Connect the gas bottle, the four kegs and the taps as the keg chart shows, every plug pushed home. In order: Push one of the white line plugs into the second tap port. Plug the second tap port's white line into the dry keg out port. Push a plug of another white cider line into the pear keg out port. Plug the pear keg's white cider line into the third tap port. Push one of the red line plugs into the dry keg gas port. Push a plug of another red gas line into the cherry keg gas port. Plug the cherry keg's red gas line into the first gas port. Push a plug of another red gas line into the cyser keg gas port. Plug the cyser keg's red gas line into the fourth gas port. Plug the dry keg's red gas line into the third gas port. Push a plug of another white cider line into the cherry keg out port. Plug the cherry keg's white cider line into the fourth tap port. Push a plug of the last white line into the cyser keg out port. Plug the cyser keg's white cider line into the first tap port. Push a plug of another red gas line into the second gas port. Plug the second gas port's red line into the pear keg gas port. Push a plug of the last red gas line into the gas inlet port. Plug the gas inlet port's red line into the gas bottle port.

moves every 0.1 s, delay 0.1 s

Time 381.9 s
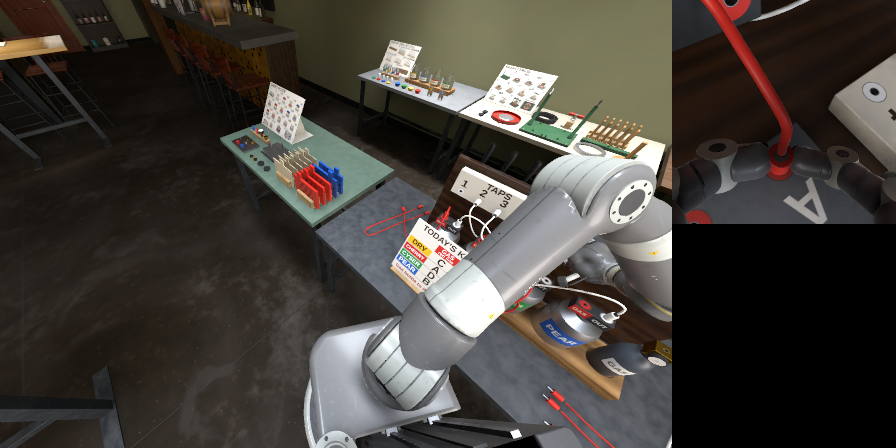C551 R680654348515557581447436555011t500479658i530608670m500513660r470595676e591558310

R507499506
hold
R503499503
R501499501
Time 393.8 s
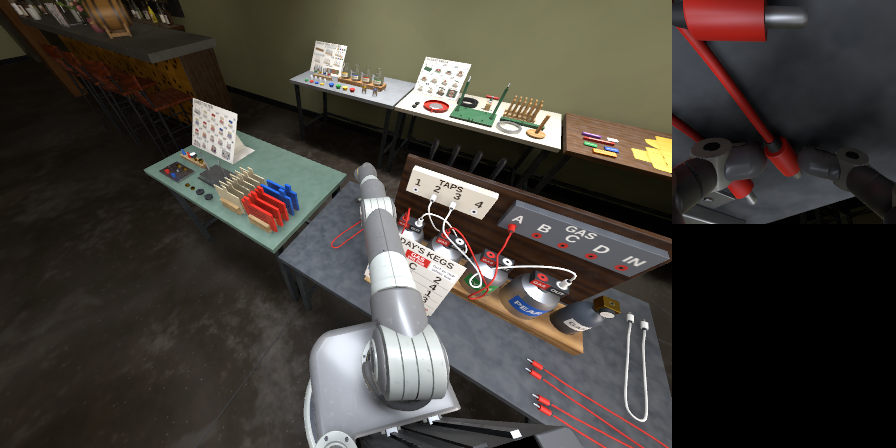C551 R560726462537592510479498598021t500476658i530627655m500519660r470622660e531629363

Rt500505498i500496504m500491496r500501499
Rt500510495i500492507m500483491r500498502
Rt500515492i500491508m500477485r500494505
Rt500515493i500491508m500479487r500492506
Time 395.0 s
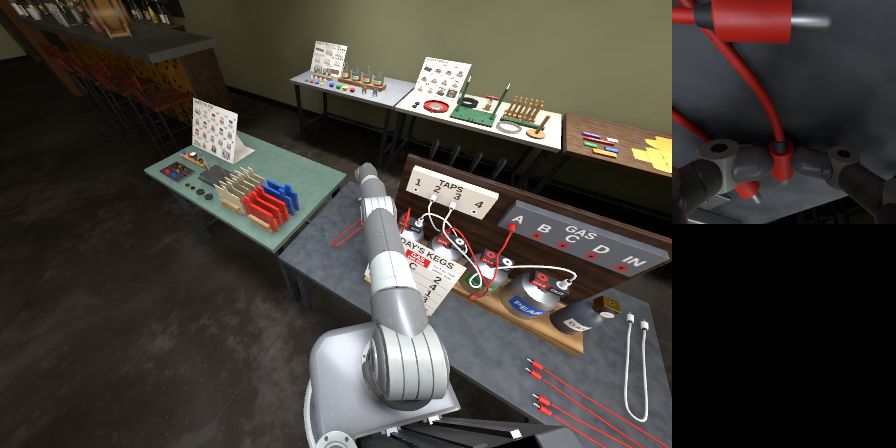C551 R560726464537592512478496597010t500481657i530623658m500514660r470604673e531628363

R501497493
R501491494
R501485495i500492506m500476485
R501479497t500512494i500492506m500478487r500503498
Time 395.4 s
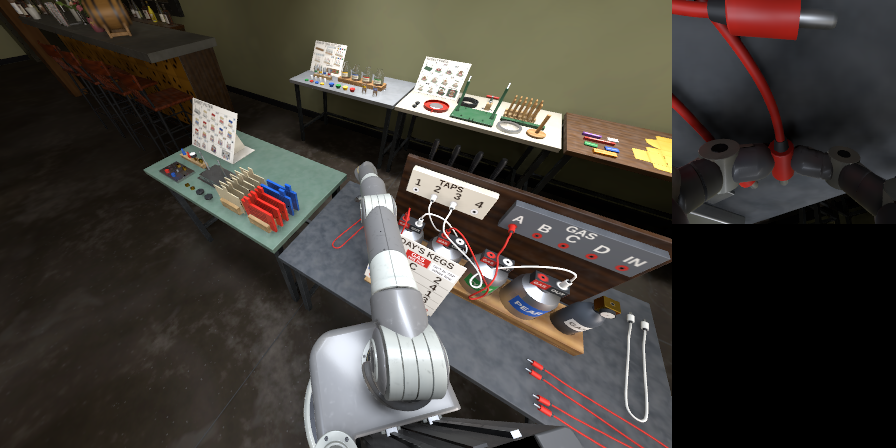C551 R560724462537592510479498598010t500481657i530619662m500514660r470604673e530625363

R500475499t500509496i500492505m500483491r500502499
R500477500t500507497i500492505m500487493
R500482500t500506498i500492505m500488494r500503498
R500490499499500500500i500492505
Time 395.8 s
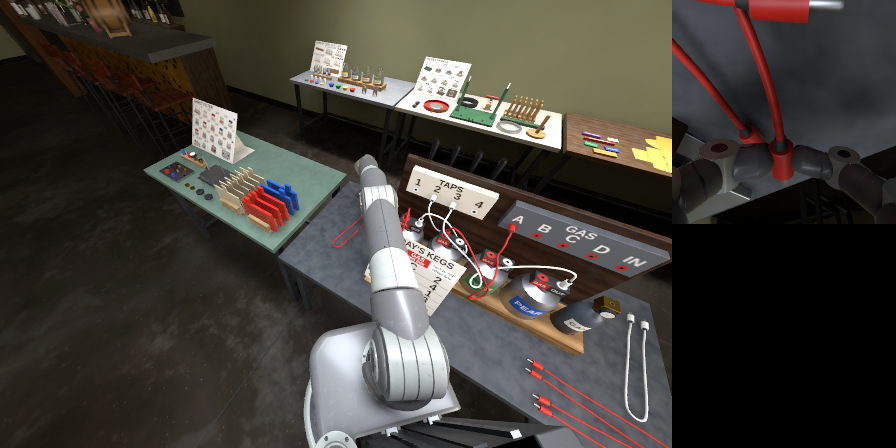C551 R560714462538592509479499598011t500481657i530608669m500515660r470606672e530615363

Rt500507497i500492505
Ri500491504
Ri500493504
hold
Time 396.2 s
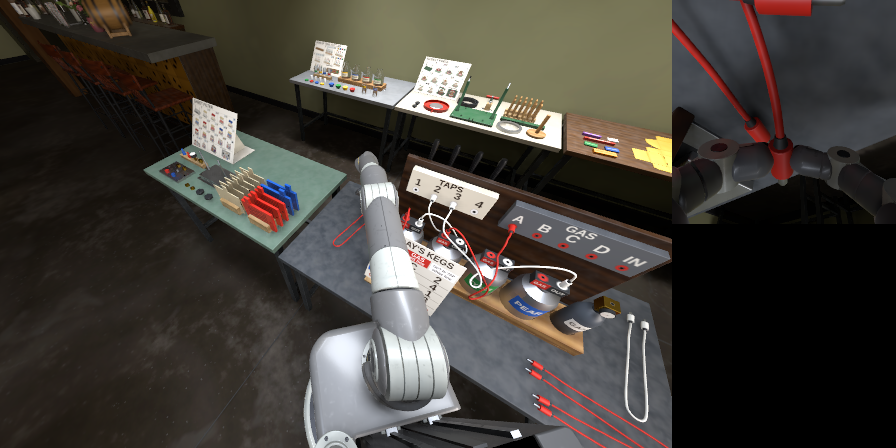C551 R560712461538592508478500598011t500480658i530600674m500514660r470607671e530615363

hold
hold
hold
hold
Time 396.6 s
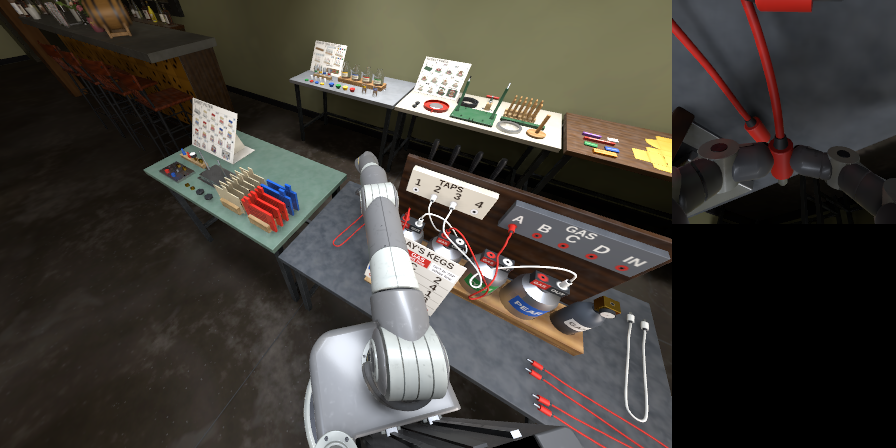C551 R560712461538592508478500598011t500480658i530595676m500514660r470607671e530615363

hold
hold
hold
hold
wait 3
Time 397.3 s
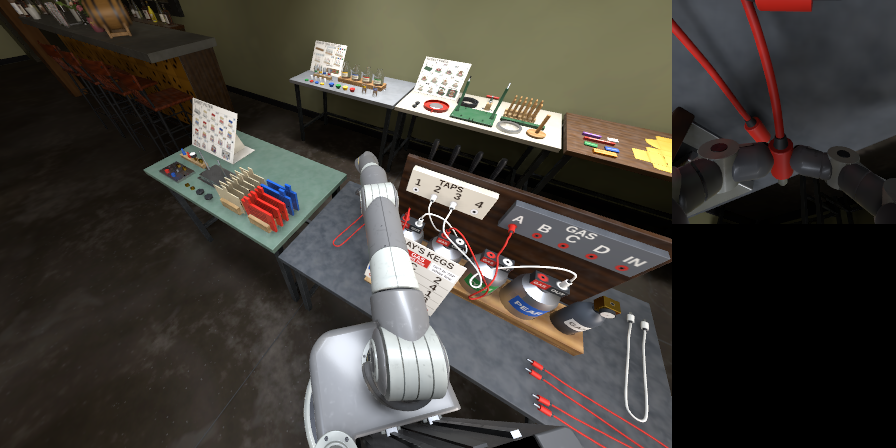C551 R560712461538592508478500598011t500480658i530595677m500514660r470607671e530615363

hold
hold
hold
hold
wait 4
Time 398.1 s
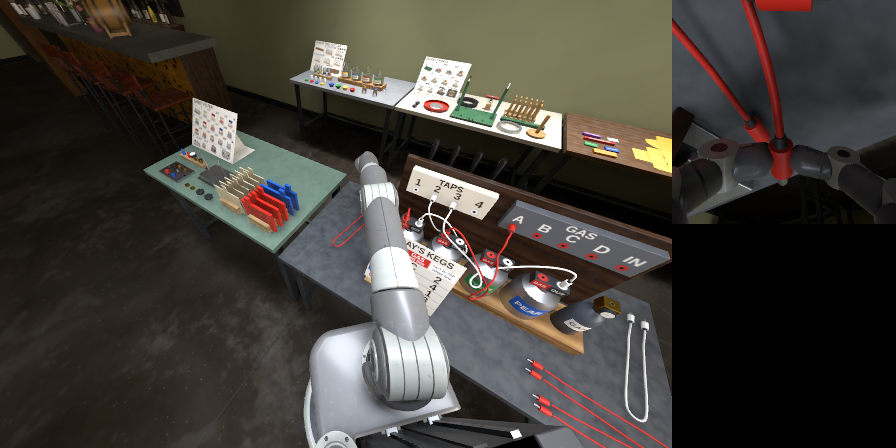C551 R560712461538592508478500598011t500480658i530595677m500514660r470607671e530615363

hold
hold
hold
hold
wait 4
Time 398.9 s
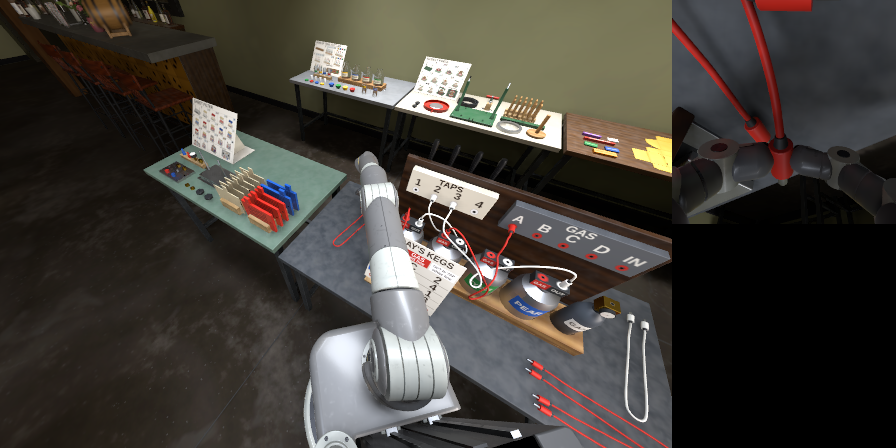C551 R560712461538592508478500598011t500480658i530595677m500514660r470607671e530615363

hold
hold
hold
hold
hold
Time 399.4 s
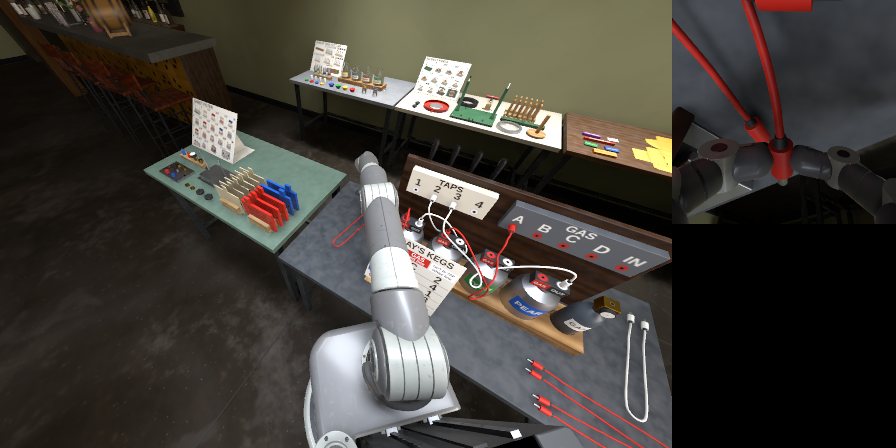C551 R560712461538592508478500598011t500480658i530595677m500514660r470607671e530615363

hold
hold
hold
Rt500507496m500489495r500499500
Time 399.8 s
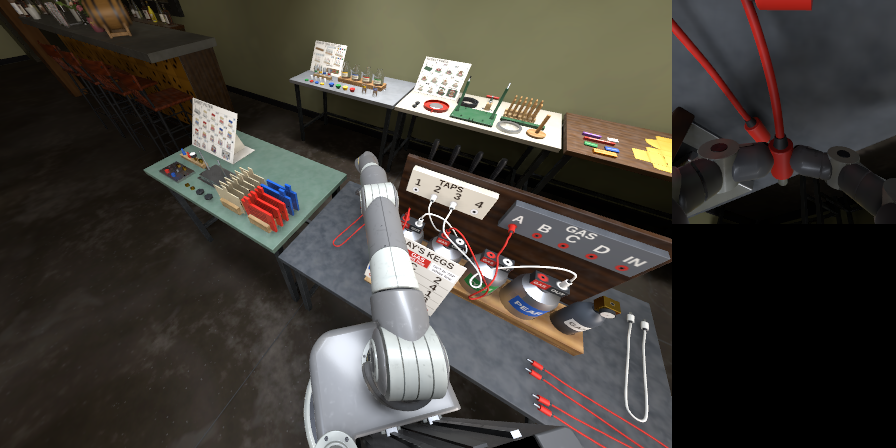C551 R560712461538592508478500598011t500480658i530595677m500514660r470607671e530615363

hold
Rr500498501
Rr500495503
hold
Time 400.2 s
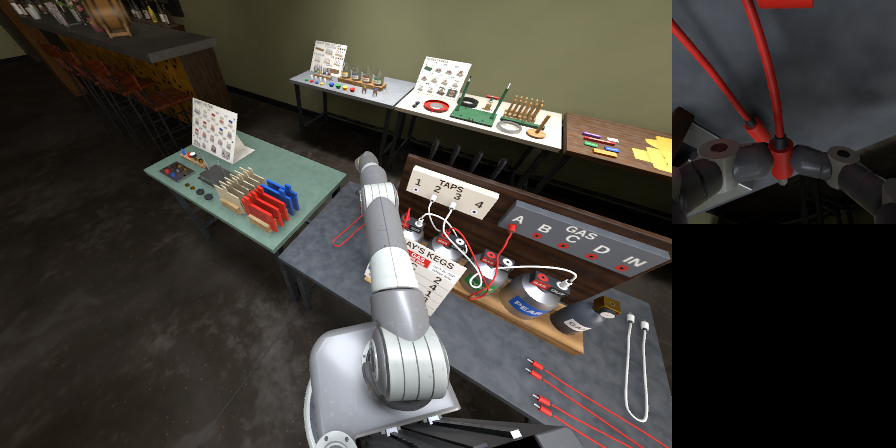C551 R560712461538592508478500598011t500480658i530595677m500514661r470605671e530615363

hold
hold
hold
hold
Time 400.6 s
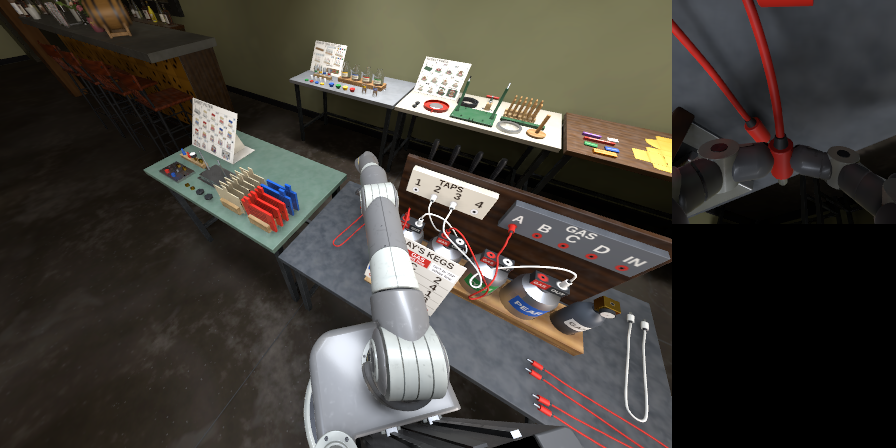C551 R560712461538592508478500598011t500480658i530595677m500514661r470601674e530615363

hold
hold
hold
hold
